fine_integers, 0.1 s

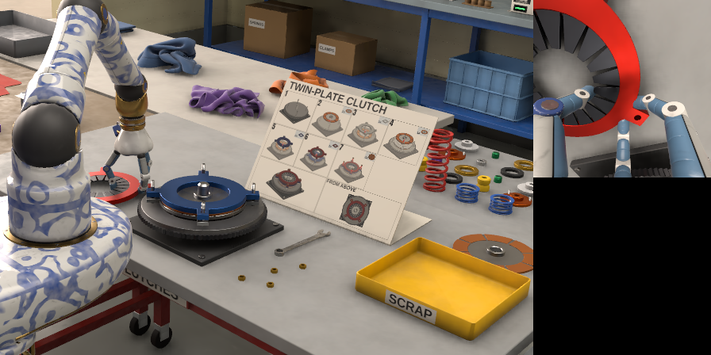R 521 315 18, 3 -3 -100, 71 -70 4, 48, tips 0 -50 147, 19 13 145, -19 14 144. Base. Camera -721 -1141 822, 71 60 -37, 66 -75 6
52119,31481,1849,28618,11965,183,4803,0,-5012,14690,1857,1325,14491,-1874,1352,14448,0,0,0

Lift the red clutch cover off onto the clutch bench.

52128,31498,1916,28611,11962,184,3328,0,-4011,14590,1807,826,14391,-1824,802,14348,-9,2,0
